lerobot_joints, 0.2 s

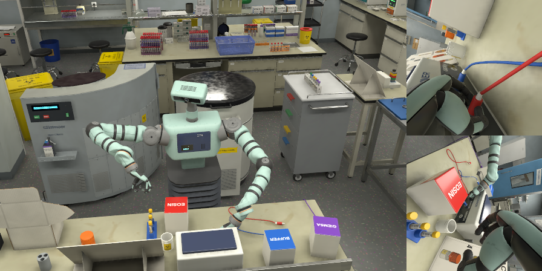R joints 29 106 -19 128 115 -46 -27, 418 -303 253, 44 -17 -88, 34 94 -1, 19, tips 14 17 90, 14 62 91, 5 36 62. L joints 71 38 -74 65 121 -47 -66, 595 79 37, 37 -3 -93, 9 100 0, 3, tips 18 -28 89, 15 -50 92, 5 -38 52. Torso joints 286. Base. Camera 1919 -199 1427, -86 12 -50, 14 99 -1
{"right_j1.pos": 28.9, "right_j2.pos": 105.5, "right_j3.pos": -19.3, "right_j4.pos": 127.9, "right_j5.pos": 114.6, "right_j6.pos": -45.6, "right_j7.pos": -26.5, "right_grip.pos": 24, "right_thumb_x.pos": 14.2, "right_thumb_y.pos": 17.5, "right_thumb_z.pos": 90.4, "right_index_x.pos": 13.7, "right_index_y.pos": 61.7, "right_index_z.pos": 91.3, "right_middle_x.pos": 5.2, "right_middle_y.pos": 36.5, "right_middle_z.pos": 62.4, "left_j1.pos": 70.8, "left_j2.pos": 38.1, "left_j3.pos": -74.0, "left_j4.pos": 65.0, "left_j5.pos": 121.4, "left_j6.pos": -47.2, "left_j7.pos": -65.7, "left_grip.pos": 4, "left_thumb_x.pos": 17.7, "left_thumb_y.pos": -28.2, "left_thumb_z.pos": 89.0, "left_index_x.pos": 15.4, "left_index_y.pos": -49.6, "left_index_z.pos": 91.6, "left_middle_x.pos": 5.4, "left_middle_y.pos": -37.9, "left_middle_z.pos": 52.2, "t1.pos": 285.9, "forward.pos": 0.0, "left.pos": 0.0, "turn_left.pos": 0.0}

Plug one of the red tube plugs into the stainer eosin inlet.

{"right_j1.pos": 29.4, "right_j2.pos": 104.5, "right_j3.pos": -19.5, "right_j4.pos": 127.5, "right_j5.pos": 114.2, "right_j6.pos": -46.7, "right_j7.pos": -26.0, "right_grip.pos": 24, "right_thumb_x.pos": 14.2, "right_thumb_y.pos": 17.4, "right_thumb_z.pos": 90.4, "right_index_x.pos": 13.6, "right_index_y.pos": 61.7, "right_index_z.pos": 91.2, "right_middle_x.pos": 5.3, "right_middle_y.pos": 36.5, "right_middle_z.pos": 62.4, "left_j1.pos": 70.9, "left_j2.pos": 37.1, "left_j3.pos": -73.3, "left_j4.pos": 62.4, "left_j5.pos": 122.4, "left_j6.pos": -48.2, "left_j7.pos": -66.8, "left_grip.pos": 0, "left_thumb_x.pos": 17.8, "left_thumb_y.pos": -48.7, "left_thumb_z.pos": 77.1, "left_index_x.pos": 20.5, "left_index_y.pos": -28.3, "left_index_z.pos": 76.3, "left_middle_x.pos": 5.5, "left_middle_y.pos": -37.9, "left_middle_z.pos": 52.1, "t1.pos": 286.0, "forward.pos": 0.2, "left.pos": -0.2, "turn_left.pos": 0.0}
